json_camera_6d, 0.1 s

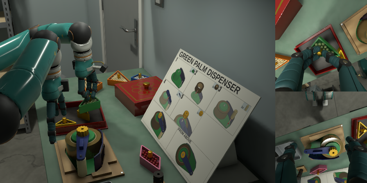R -231 92 911, 1 91 42, -8 -42 90, 126, tips 0 -75 146, 12 74 147, -12 74 147. L -175 14 1145, 4 86 51, -34 49 -80, 3, tips 0 9 146, 12 -10 147, -12 -11 147. Base. Camera 603, -1 -91 -42
{"right": {"position": [-0.231, 0.092, 0.911], "rotation": [-0.996, 0.045, -0.071, -0.084, -0.418, 0.904], "gripper": 0.126, "thumb": [0.000, -0.075, 0.146], "index": [0.012, 0.074, 0.147], "middle": [-0.012, 0.074, 0.147]}, "left": {"position": [-0.175, 0.014, 1.145], "rotation": [0.941, 0.137, -0.310, -0.337, 0.489, -0.805], "gripper": 0.003, "thumb": [0.000, 0.009, 0.146], "index": [0.012, -0.010, 0.147], "middle": [-0.012, -0.011, 0.147]}, "base": [0.000, 0.000, 0.000]}

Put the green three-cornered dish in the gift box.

{"right": {"position": [-0.231, 0.091, 0.911], "rotation": [-0.996, 0.046, -0.071, -0.084, -0.419, 0.904], "gripper": 0.126, "thumb": [0.000, -0.075, 0.146], "index": [0.012, 0.074, 0.147], "middle": [-0.012, 0.074, 0.147]}, "left": {"position": [-0.163, 0.032, 1.129], "rotation": [0.846, 0.212, -0.489, -0.529, 0.448, -0.721], "gripper": 0.000, "thumb": [0.000, 0.004, 0.143], "index": [0.012, -0.005, 0.145], "middle": [-0.012, -0.006, 0.145]}, "base": [0.000, 0.000, 0.000]}
